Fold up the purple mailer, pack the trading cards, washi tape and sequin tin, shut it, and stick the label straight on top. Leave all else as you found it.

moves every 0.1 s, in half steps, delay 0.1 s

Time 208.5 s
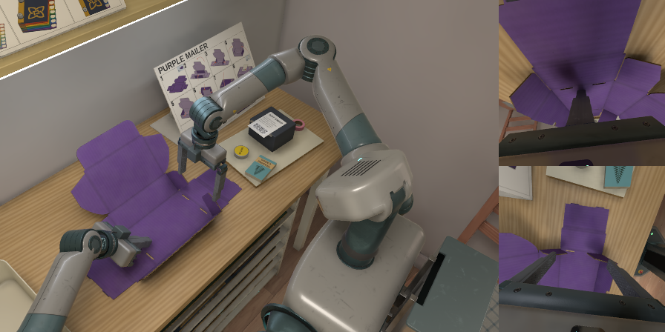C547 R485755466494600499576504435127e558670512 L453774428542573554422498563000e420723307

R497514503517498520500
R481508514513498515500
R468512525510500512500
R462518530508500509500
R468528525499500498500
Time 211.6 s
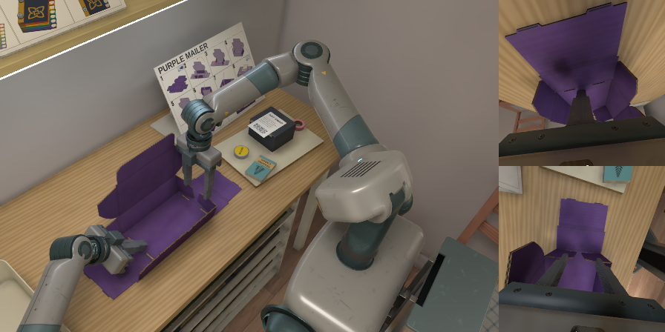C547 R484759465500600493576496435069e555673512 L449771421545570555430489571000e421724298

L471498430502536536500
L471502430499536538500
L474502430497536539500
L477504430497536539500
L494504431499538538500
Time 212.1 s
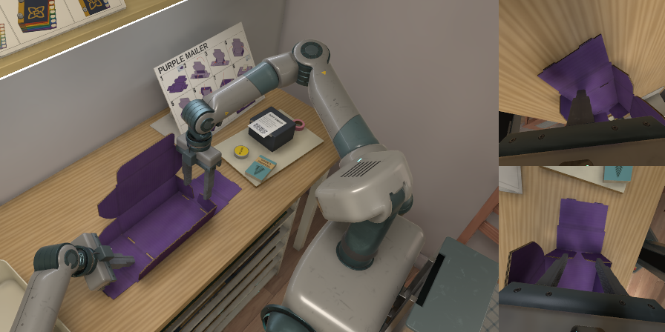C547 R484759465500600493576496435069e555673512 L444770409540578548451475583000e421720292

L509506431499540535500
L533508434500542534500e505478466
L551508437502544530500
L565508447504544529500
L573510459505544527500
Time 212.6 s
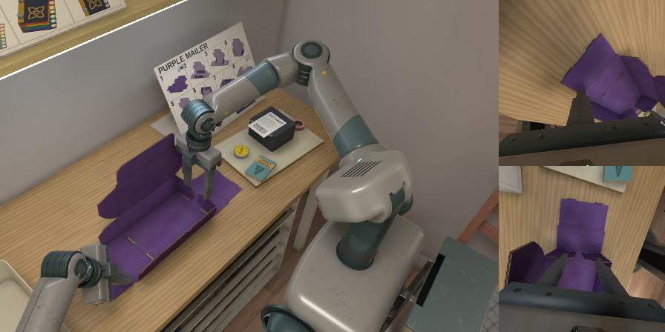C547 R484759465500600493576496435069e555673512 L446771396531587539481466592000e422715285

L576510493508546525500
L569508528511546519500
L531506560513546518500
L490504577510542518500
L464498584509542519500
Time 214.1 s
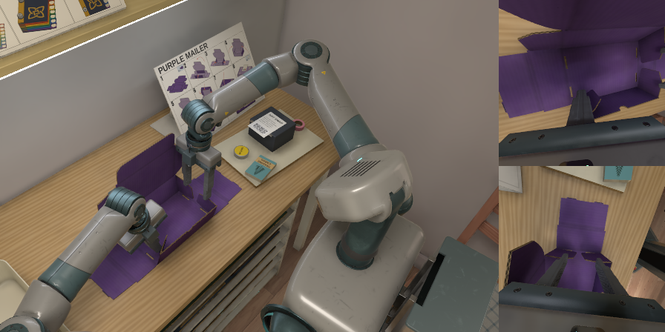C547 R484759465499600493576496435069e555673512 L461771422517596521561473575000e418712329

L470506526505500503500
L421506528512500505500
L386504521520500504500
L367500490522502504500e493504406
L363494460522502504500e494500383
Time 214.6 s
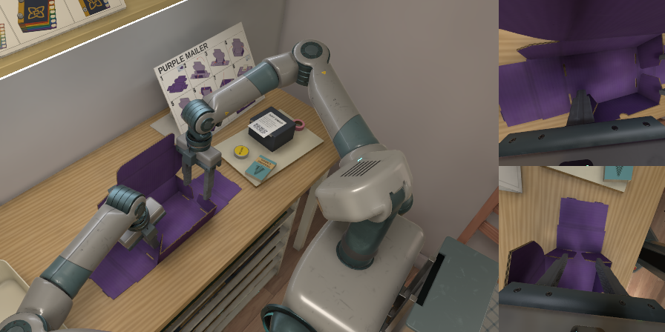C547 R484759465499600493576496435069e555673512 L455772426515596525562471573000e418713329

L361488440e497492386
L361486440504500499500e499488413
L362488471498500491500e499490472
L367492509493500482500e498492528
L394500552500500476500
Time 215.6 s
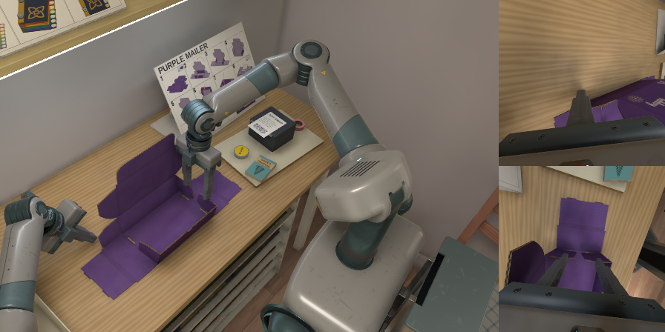C547 R484759465499600493576496435069e555673512 L416771428532586540555449566000e418717319

L593504473532500504500
L595500482517500523500e508506430
L595496500500498537500e496476480
L594496517490496543500
L581496536485492544500
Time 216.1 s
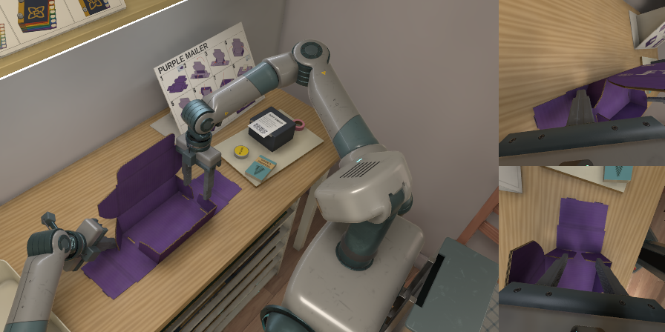C547 R484759465500600493576496435069e555673512 L434772425526579555559442556000e419722305

L564498553486490541500
L541500565489492536500
L520500570494494529500
L506500566497496521500
L500498555499496514500
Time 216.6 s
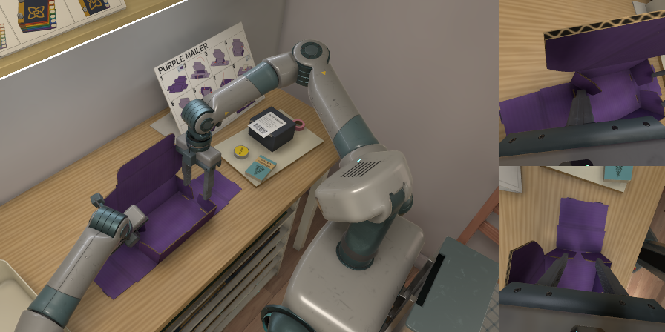C547 R484759465500600493576496435069e555673512 L444772434504587549567461563000e418719319

L504496529493498504500
L511490504483498496500
L520484477471496488500
L530472461463496484500
L533440456459494486500
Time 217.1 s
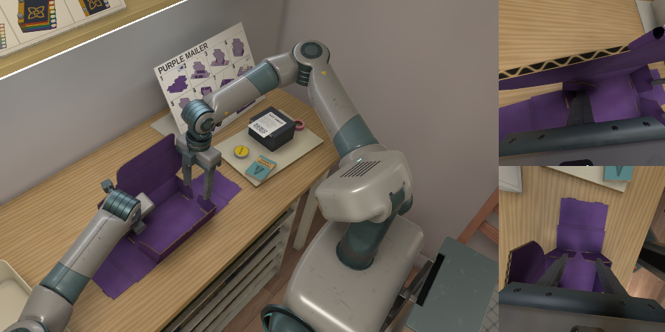C547 R484759465500600493576496435069e555673512 L446771438501591541567469568000e418715331

L529412451458496488500e498412549
L508406435461496494500
L478422413465498499500
L450456393469498501500
L429484381474502501500
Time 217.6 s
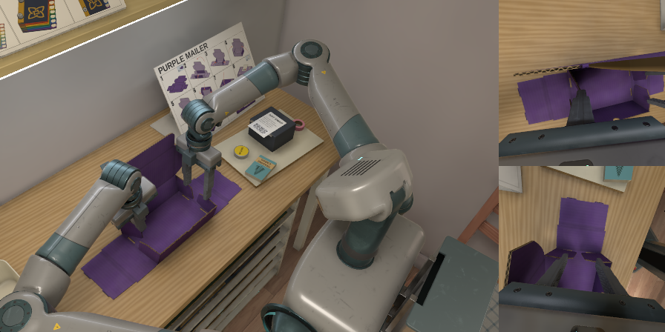C547 R484759465499600493576496435069e555673512 L448758428505598519563482575000e418702336

L418512380479508503500
L412534383483514504500
L412550389485520507500e496512403
L414558394488522508500e500514411
L424560409491522508500
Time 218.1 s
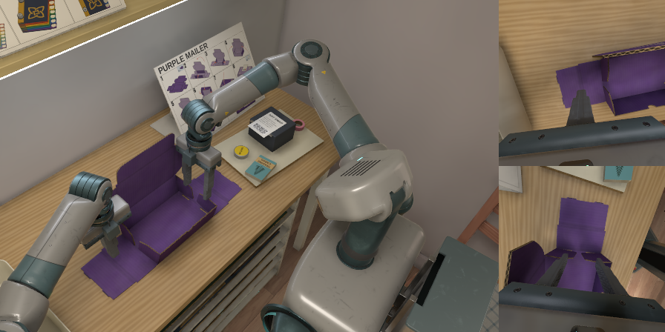C547 R484759465499600493576496435069e555673512 L433759406504600505568493573000e416700320

L437562427492518507500
L458564452494512505500
L474562470
L488546486
hold
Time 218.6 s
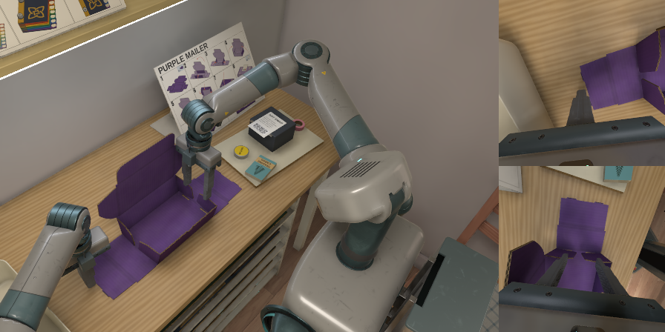C547 R484759465500600493576496435069e555673512 L422771392501600500576499565000e416705308

hold
hold
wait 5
L501500504
hold
hold
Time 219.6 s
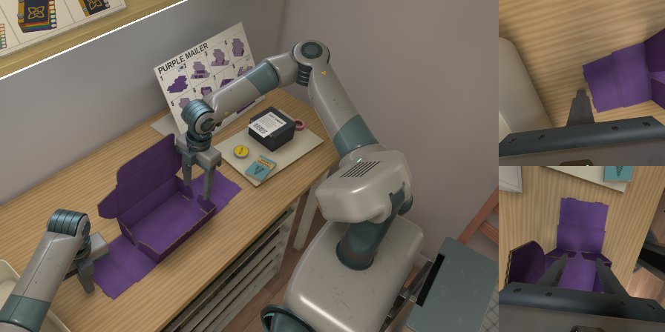C547 R484759465500600493576496435069e555673512 L421774391500600500576500565000e416706307

hold
hold
L501508504
L502516509
L505516512
L507510515
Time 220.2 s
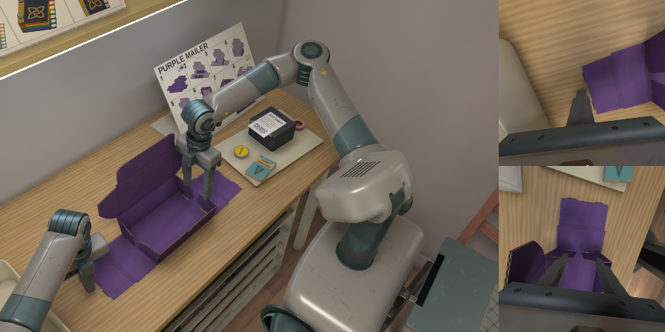C547 R484759465500600493576496435069e555673512 L421776392500600500576500565000e417707308

L510504515
L513502518503502500500
L510500515512502508500
L508496512524500516500
L508492509535496520500
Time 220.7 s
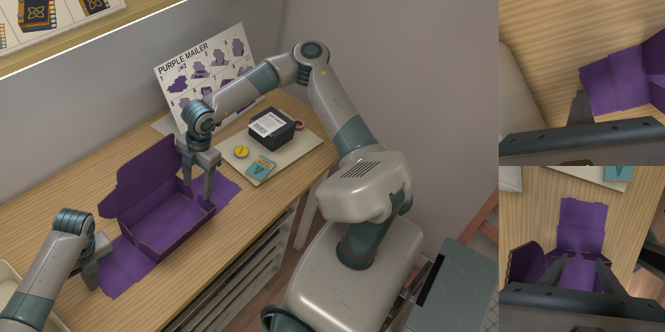C547 R484759465500600493576496435069e555673512 L422776394498600502576500565000e416707309

L508488509541490520500
L511484509543482516500
L512480511542476509500
L512478511538470499500
L513476510534466487500e514504443
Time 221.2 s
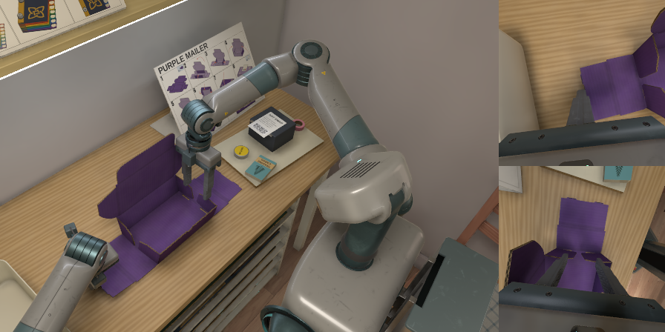C547 R484759465500600493576496435069e555673512 L423774394484595526569492572000e419710295

L515474511532468475500e515502444
L515470511531472468500
L517462514529482460500
L520456517525490455500
L525448526512498455500
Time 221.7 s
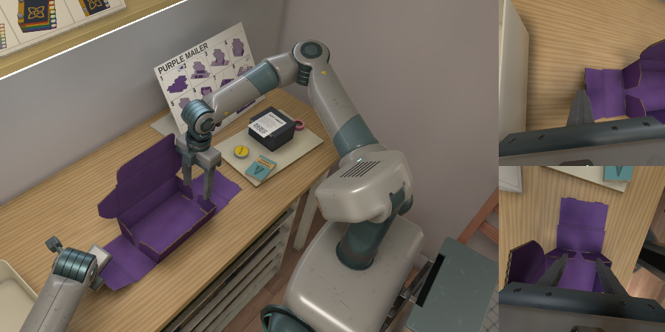C547 R484759465500600493576496435069e555673512 L424769396493591542551467579000e422711284

L532440534500502460500
L537434542485506471500
L542434548474508482511
L539440548466512495500
L537448542464514504529
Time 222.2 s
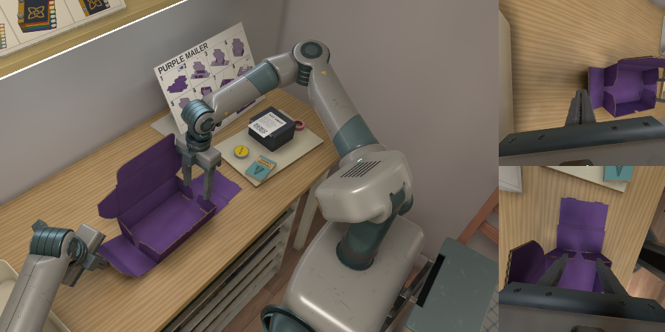C547 R484759465500600493576496435069e555673512 L430758402514592538545460580011e419707290

L531456539464516510500
L529460536465516514524
L527466535465518517500
L523474533466520522518
L522482531470520520500
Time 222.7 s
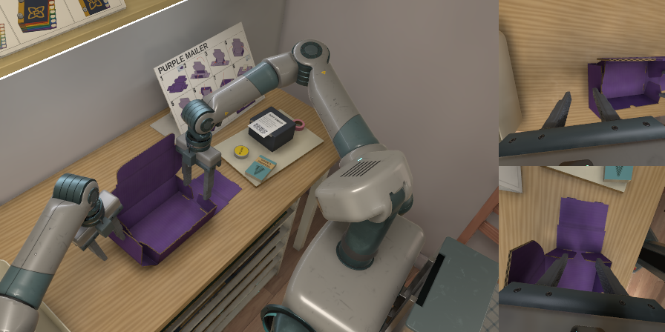C547 R484759465500600493576496435069e555673512 L436750408510598514555483582068e416698314

L517490525474518519500e508460596
L511496519483512514500
hold
hold
L501502502
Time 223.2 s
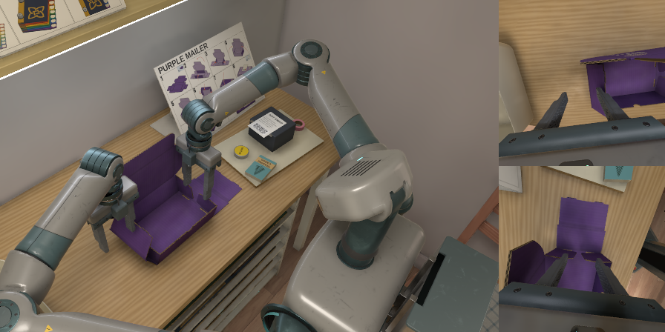C547 R484759465499600493576496435069e555673512 L438748412500600501563499577072e417691330

hold
hold
R503530500500500497490
R499528498500500497480 L501502502
R499530498499500496500 L508506509
R497522497496500495493 L516510518
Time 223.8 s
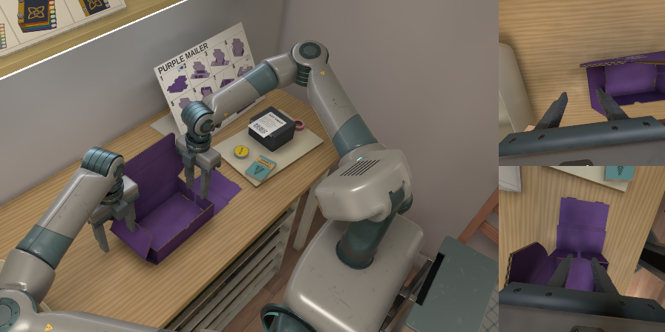C547 R484760465500600493576496435047e555674512 L438748413500600500564500577072e417691331

R500524497 L525514529
R500522497495502494500 L533520538
R500524497 L539526545498502501500
L543532550
L543536550
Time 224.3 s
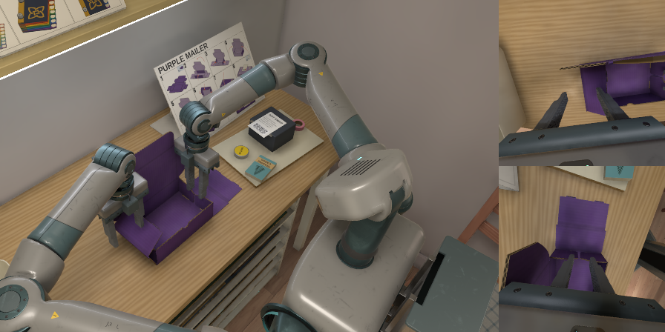C547 R483761465502600492576493435038e554675512 L443751419500600500564500577072e418692337

L539538545
L529538533
L518538521
L510540512
L508542509502500499490
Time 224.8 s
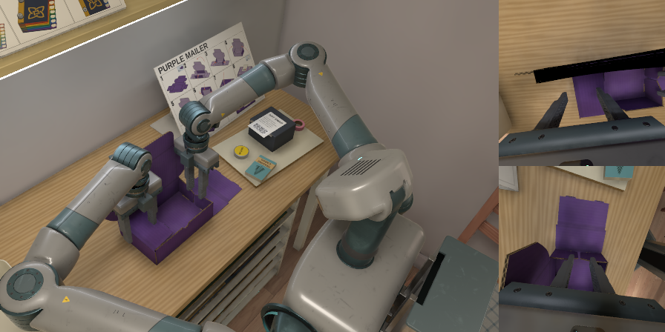C547 R483761465502600491575493435039e553675512 L449758426499600500564501577072e420696347

L507546508
L504552505500500500490e502524506
L501552504
L497554500498500501493
L495550497
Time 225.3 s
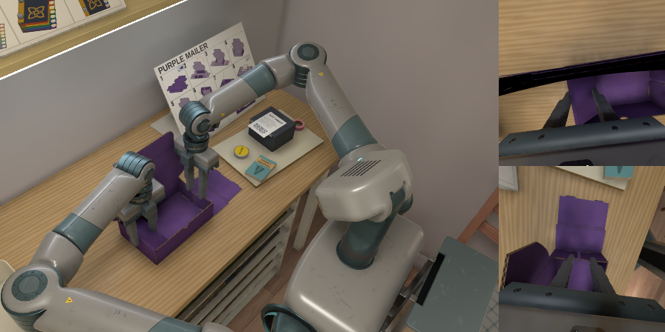C547 R483761464502600491575493435040e553675512 L450766427499600500564500577048e421700348

L497550497499500498490
L495540494499500498493
L499532496500500497490
L496516495500500500492
L496504495500500500490
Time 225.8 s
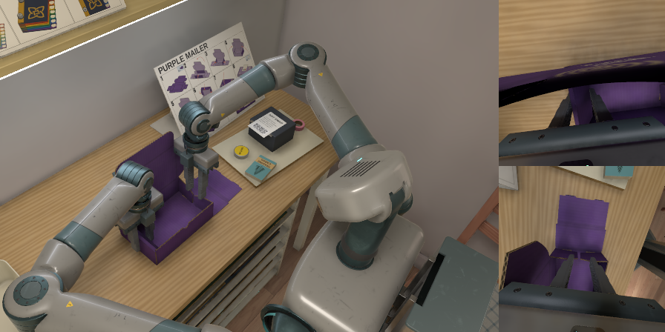C547 R483761464502600491575493435040e553675512 L449773426500600500564501577033e420704347

L499500498500502500490
L496496495500500500490
L497492497500500500490
L493490492500500500490
L495488494500502500492
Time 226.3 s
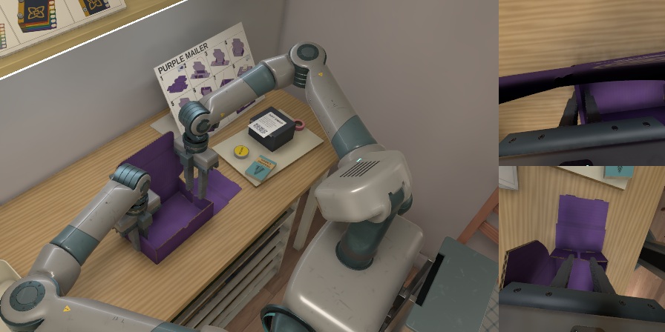C547 R483761464502600491575493435040e553675512 L448773424500600500564500577015e420705345

L493488492
L495490494
L496490495
L496492495502500499497
hold
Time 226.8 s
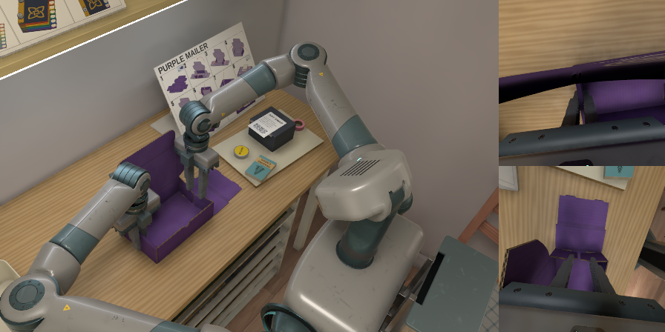C547 R483761464501600491575493435040e554675512 L448772424499600499564501577009e420704344

hold
L499502498
L501510502
L501520502
L501526502
L501528502
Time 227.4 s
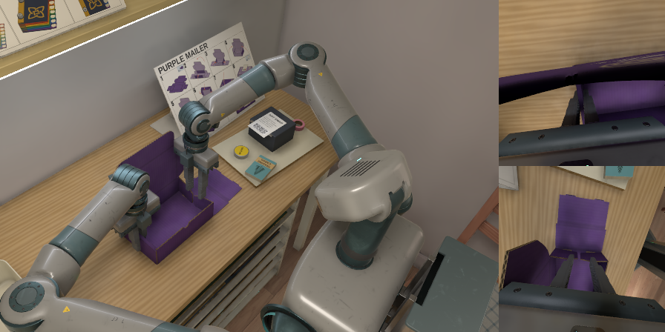C547 R483761464502600491575493435040e553675512 L448773424500600500564500577009e420704344

L501534502
L501540502
L501542502
L501538502
hold
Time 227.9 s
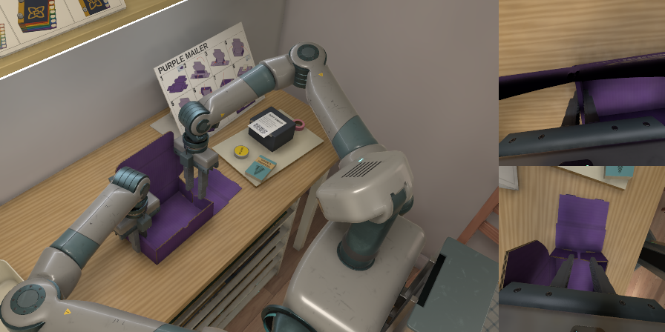C547 R483761464502600491576493435040e553675512 L447775424499600500564500577010e420706344

hold
L503526500499500498495
hold
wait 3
R500486494500496503460
R495456485501492507500e509472498
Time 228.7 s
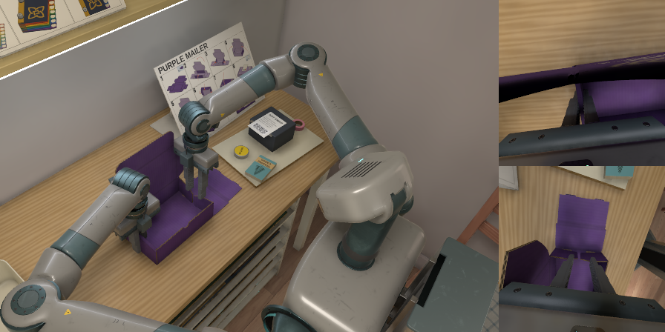C547 R483761464502600491576493435039e553675512 L447775424499600501563500577009e420707344

R489446472503482519500e514466498
R483444462504476529500
R484468453506470534500
R481482453507468539500
R481490453506468540500
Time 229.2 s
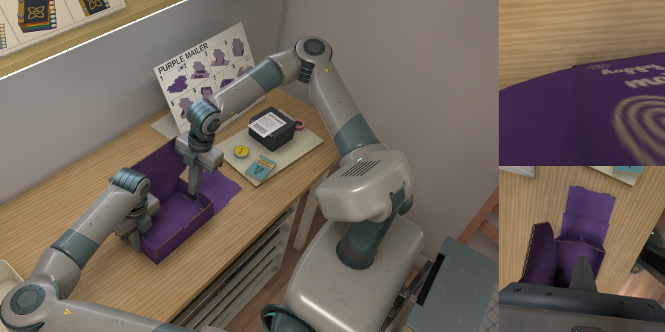C547 R481753458488599493583506445000e556671512 L447775424500600501563500577009e420706344

R481492450506466540500
R482494452506466540500
R481492450507466542500
R481492450505468543500
R481492450505468543500e516526510
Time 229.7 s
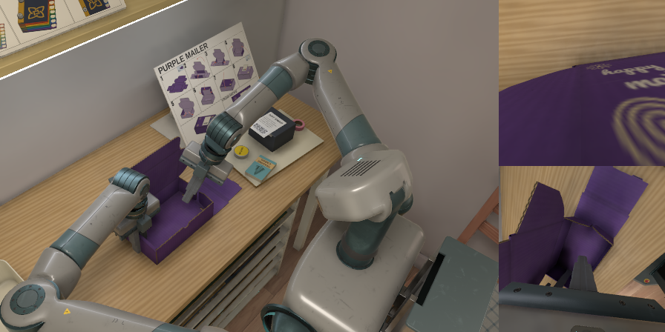C547 R476751448461592492588535468000e560674514 L447775424500600501564500577009e420706344

R481494450506468540500e513534512
R481494450506466540500e512538511
R480494449506466540500e509548511
R477494443506466540500e501554507
R464496428506468540500e475558498
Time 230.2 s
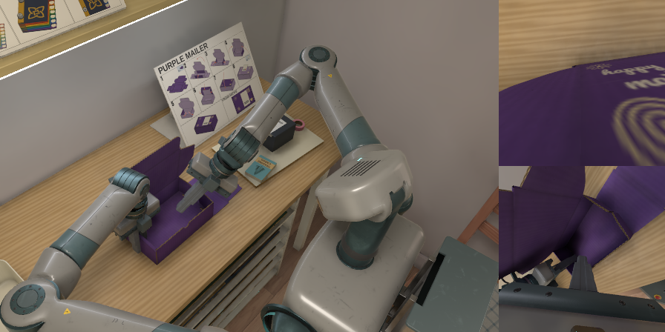C547 R473750440442580486581556486000e562679515 L447775424500600501564500577009e420706344

R450498411506470537500
R434500393505474533500
R426502387504478526500e388556459
R432514403501484520500e396556455 Le503512503
R444526426502490514500
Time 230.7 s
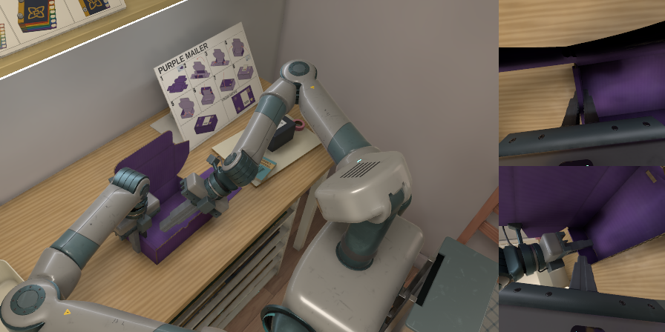C547 R461750420429566476567574503000e546691511 L447775424500600501564500577009e420706344

R465536456
R482534479
R493532492
R499532498
R500530500
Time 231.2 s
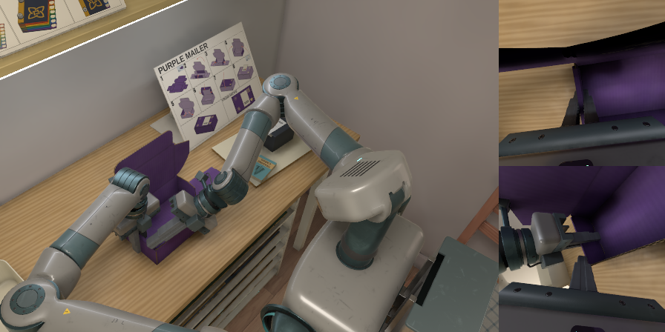C547 R456756414426563475564577505000e540700507 L447775424500600501564500577009e420706344

R500536500
R501540502
R500542503
R500542503
hold
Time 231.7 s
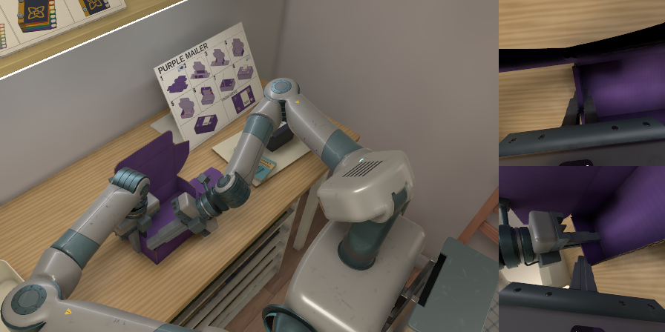C547 R456757414424560475561579505000e541703508 L447776424500600500564500577009e420707344

hold
hold
R500544503
R500548503
R500550503
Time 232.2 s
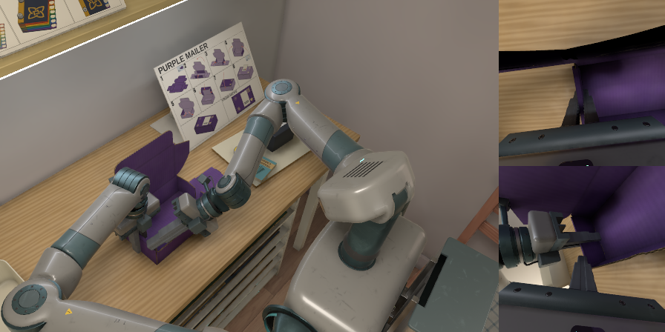C547 R456757414424560475561579505000e541704508 L447776424500600500564500577009e420707344

R498552501
hold
hold
hold
hold
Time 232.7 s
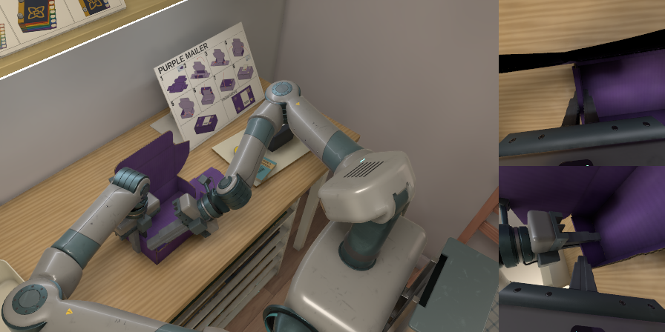C547 R457757414423559475560580505000e541705508 L447776424500600500564500577009e420707344

R500554503
R500558503e490508495
R500560503
R498562501
hold
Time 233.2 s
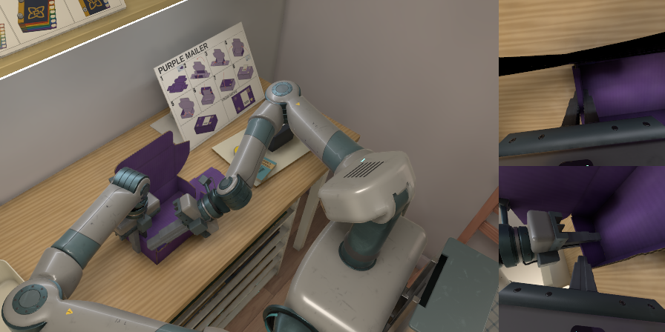C547 R457757414423558475559581505000e542705508 L447776424499600500564500577009e420707344

hold
hold
R503534503 L503520500
R505508506 L503516500
R517480523504496480500e509422511
R531458542507492481500e537382521
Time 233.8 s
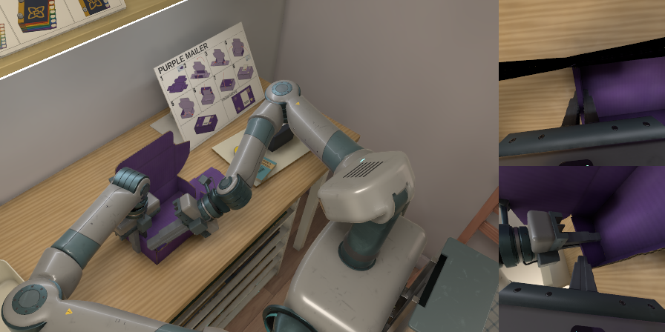C547 R457757414423559475560580505000e542704508 L447776424499600500564500577009e420707344

R554456575514484477500e574360531
R569464599519476476500e605352536
R577484611525470473500e615356530
R576496616525468473500e611364515
R568502610526466472500e587374499
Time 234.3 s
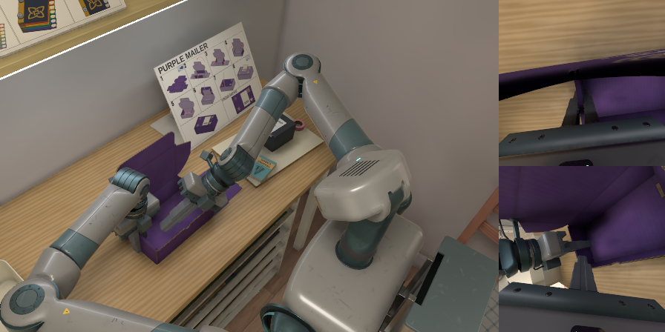C547 R466752428436572473569569519000e555681514 L447775424500600501564500577009e420706344

R562502605526466472500
R556504599528464471500
R555504595528464471500
R557506594528464471500
R556506592528464471500e523474496
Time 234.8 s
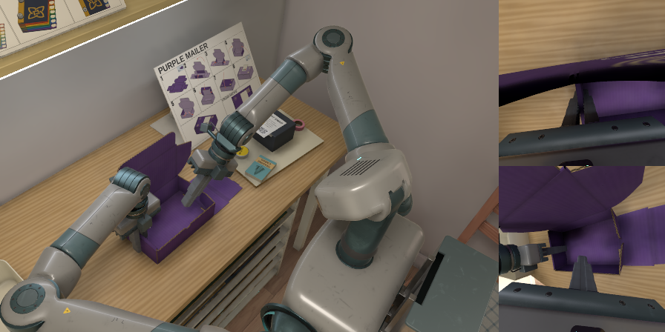C547 R478752448456586475573551546000e570662513 L448775424500600501564500577009e420706344

R557506594528462471500e519482497
R557508594528462471500e510488497
R558510595528462471500e512508505 L500516497
R559516599528464471500e508522509
R563528607526468472500
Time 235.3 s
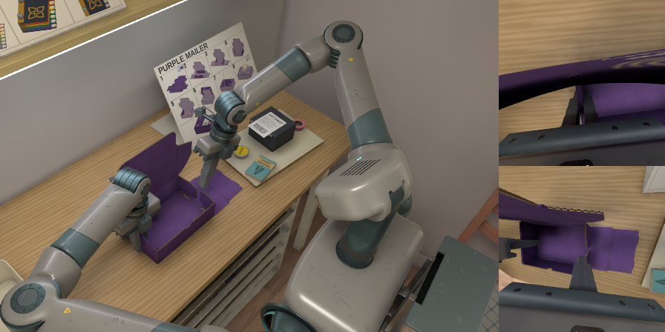C547 R489753467478596483566527570000e575658513 L448775424500600501564500577009e420706344

R565542613523472475500e524544519
R566556617520476480500e535558522
R565564613517480483500
R556566599515484487500
R545566577512488490500e526562518
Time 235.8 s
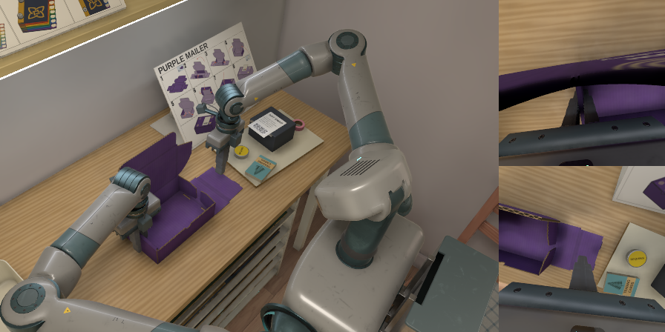C547 R501761488495600495553507584000e581667517 L448775424500600501564500577009e420706344

R532566552e516562515
R519562531505496496500e505554512
R510546515
hold
hold
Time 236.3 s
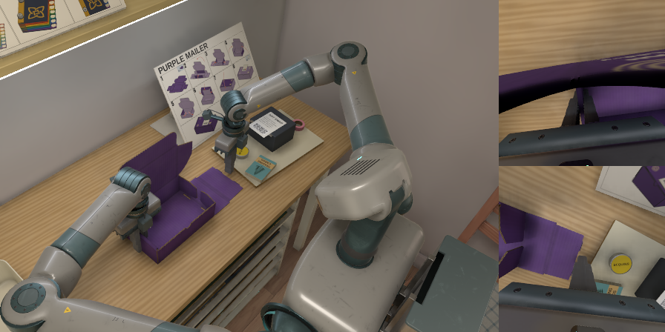C547 R507773499500600499549501587000e584677519 L448775425500600501564500577009e420706344

hold
hold
R504508499
R506514498
R503514495
